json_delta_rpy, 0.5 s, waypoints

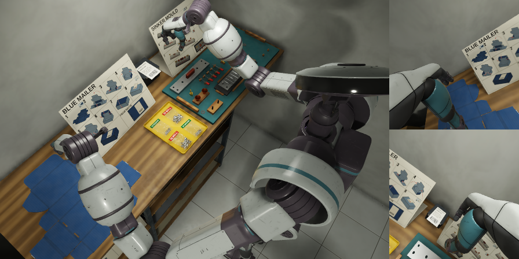R 745 -316 288, 1 0 -100, 100 1 1, 37, tips 22 16 153, 22 92 155, 9 55 93. L 728 371 264, 0 0 -100, -100 0 0, 119, tips 21 13 152, 30 -130 154, 6 -130 154. Base. Camera 91 633 1342, 26 -47 -84, -86 -52 3

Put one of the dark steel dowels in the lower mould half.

{"right": {"position": {"x": -27.1, "y": -12.7, "z": -44.4}, "rotation": {"roll": -2.8, "pitch": 0.1, "yaw": 10.4}, "grip": 0.09, "thumb": {"thumb_x": -0.1, "thumb_y": 19.8, "thumb_z": 0.1}, "index": {"index_x": 1.4, "index_y": -13.6, "index_z": 0.0}, "middle": {"middle_x": 0.0, "middle_y": 0.0, "middle_z": -0.1}}, "left": {"position": {"x": -0.1, "y": -0.4, "z": 0.0}}, "base": {"forward": -0.1, "left": -0.2, "turn_left": 0.0}}
